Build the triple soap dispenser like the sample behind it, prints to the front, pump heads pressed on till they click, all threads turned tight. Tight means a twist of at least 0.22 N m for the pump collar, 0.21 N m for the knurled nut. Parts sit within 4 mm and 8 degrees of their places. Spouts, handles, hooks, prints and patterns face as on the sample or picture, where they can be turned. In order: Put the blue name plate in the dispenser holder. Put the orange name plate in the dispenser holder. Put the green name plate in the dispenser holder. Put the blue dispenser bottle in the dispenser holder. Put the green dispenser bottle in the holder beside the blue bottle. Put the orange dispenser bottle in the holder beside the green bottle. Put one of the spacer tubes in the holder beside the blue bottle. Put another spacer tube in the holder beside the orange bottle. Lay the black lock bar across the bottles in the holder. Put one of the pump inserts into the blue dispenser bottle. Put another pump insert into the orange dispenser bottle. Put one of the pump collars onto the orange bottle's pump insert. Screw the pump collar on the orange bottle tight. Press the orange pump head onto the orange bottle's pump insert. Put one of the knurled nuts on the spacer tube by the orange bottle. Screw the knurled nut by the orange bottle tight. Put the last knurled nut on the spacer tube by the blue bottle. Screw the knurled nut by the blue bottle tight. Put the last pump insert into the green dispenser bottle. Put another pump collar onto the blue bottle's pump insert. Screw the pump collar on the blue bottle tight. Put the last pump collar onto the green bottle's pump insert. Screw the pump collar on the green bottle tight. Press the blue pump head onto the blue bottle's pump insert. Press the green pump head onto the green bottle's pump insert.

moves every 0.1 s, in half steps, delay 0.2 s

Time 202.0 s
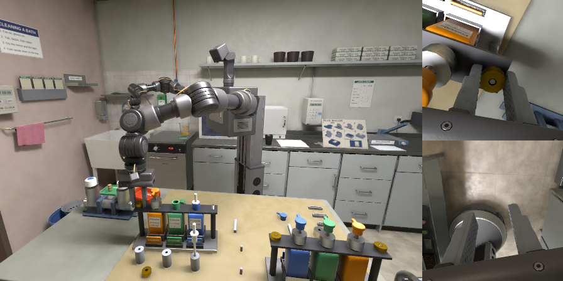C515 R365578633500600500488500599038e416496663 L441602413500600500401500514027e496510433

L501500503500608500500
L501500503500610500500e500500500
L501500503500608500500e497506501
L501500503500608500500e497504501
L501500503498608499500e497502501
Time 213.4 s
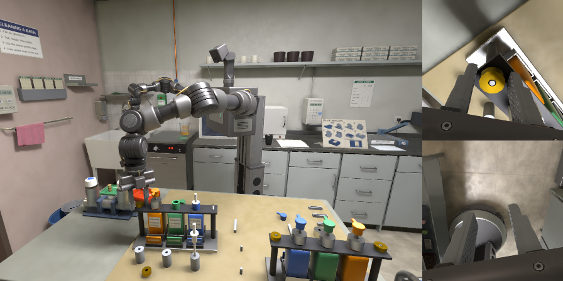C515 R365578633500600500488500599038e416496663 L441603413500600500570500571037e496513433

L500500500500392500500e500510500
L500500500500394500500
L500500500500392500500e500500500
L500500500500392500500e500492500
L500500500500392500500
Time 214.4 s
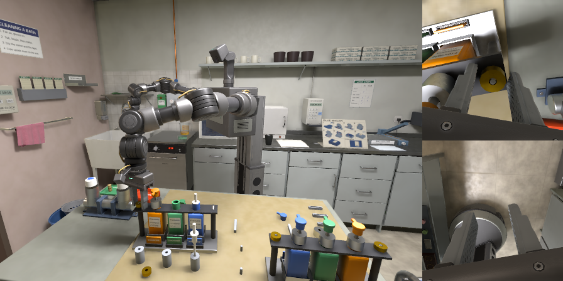C515 R365578633500600500488500599038e416496663 L441602413500600500405500531037e497515432

L500500500
hold
hold
L500500500500500500463
hold
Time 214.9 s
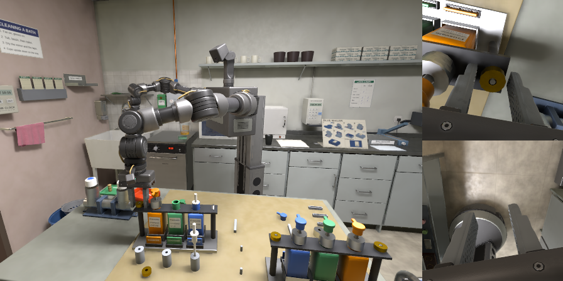C515 R365578633500600500488500599038e416496663 L441603413500600500400500508037e497516432

hold
hold
hold
hold
L500500500500510500500
L500502500500524500500
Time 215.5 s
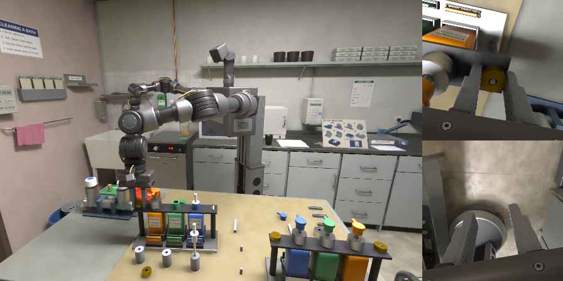C515 R365578633500600500488500599038e416496663 L441603413500600500400500508026e497516432

L500502500500550500500
L500502500500582500500e499480502
L500502500500602500500
L500502500500608500500
L500502500500608500500
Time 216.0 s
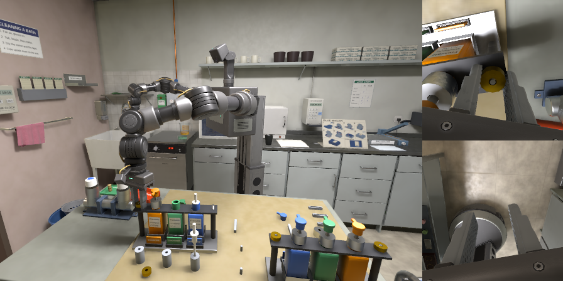C515 R365578633500600500488500599038e416496663 L441603413500600500416500554026e496514432

L500502500500610500500e500498500
L500502500500612500500
L500502500500610500500e500500500
L499502502500610500500e503504497
L499502502500610500500
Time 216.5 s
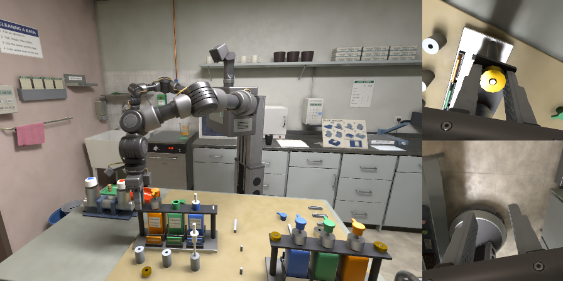C515 R365578633500600500488500599038e416496663 L442603413500600500513500599026e496511433

L499502502500610500500e500500500
L499502502500610500500
L499502502500586500500
L499502502500544500500
L499502502500514500500
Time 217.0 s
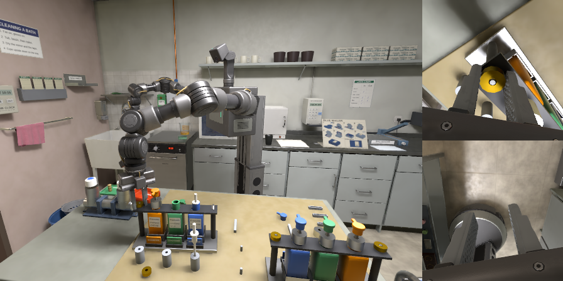C515 R365578633500600500488500599038e416496663 L441603413500600500588500547027e495510434

hold
hold
L500500500500520500500
L500500500500536500500
L500502500500528500500
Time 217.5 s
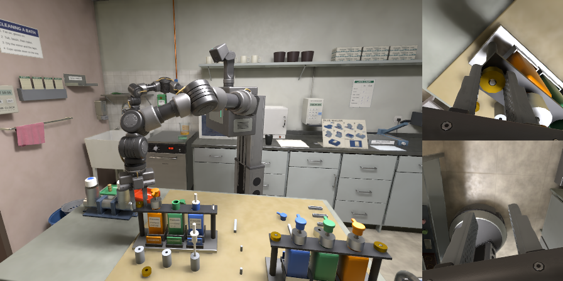C515 R365578633500600500488500599038e416496663 L441603413500600500593500537027e495509434

L500502500500512500500
hold
hold
L500500500500522500500
L500500500500538500500
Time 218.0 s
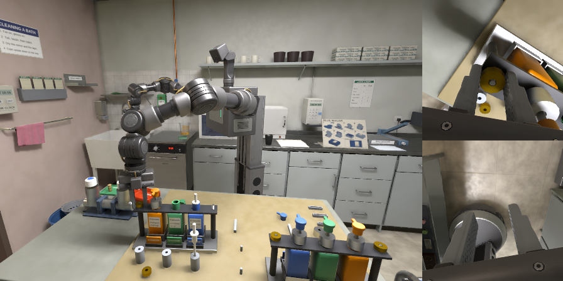C515 R365578633500600500488500599038e416496663 L441603413500600500597500526027e495509434

L500500500500526500500
hold
L500500500500502500500
hold
L500500500500502500511
hold
